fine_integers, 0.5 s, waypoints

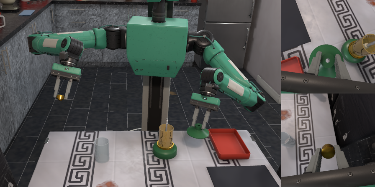R 673 -332 236, 61 -8 -79, 17 -96 23, 30. L 637 222 136, 55 -20 -81, -34 -94 0, 31. Base. Camera 1687 106 779, -89 -10 -44, -13 99 2
67317,-33211,23616,28005,3554,9335,3040,63671,22174,13558,28525,-4986,9158,3068,0,0,0

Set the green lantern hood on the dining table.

67309,-33243,23627,28007,3547,9342,2,63686,22165,4805,28534,-4985,9162,2086,-1,1,1
